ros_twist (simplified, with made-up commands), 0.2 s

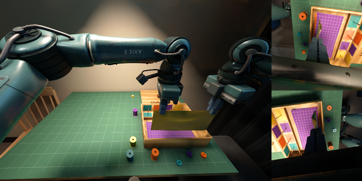R 371 -295 1019, 0 0 -100, -99 -11 0, 2. L 374 -105 1019, -1 0 -100, 99 -11 -1, 2. Base. Head -1 31. Camera 119 -1 1260, 86 -1 -52, -2 -100 0

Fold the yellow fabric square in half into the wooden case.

right_twist: {linear: {x: 0.000, y: 0.000, z: 0.000}, angular: {x: 0.00, y: 0.00, z: 0.00}}
right_gripper: {position: 0.000}
left_twist: {linear: {x: 0.000, y: 0.000, z: 0.000}, angular: {x: 0.00, y: 0.00, z: 0.00}}
left_gripper: {position: 0.000}
cmd_vel: {linear: {x: 0.000, y: 0.000}, angular: {z: 0.00}}
head: {pan: 0.00, tilt: 0.00}
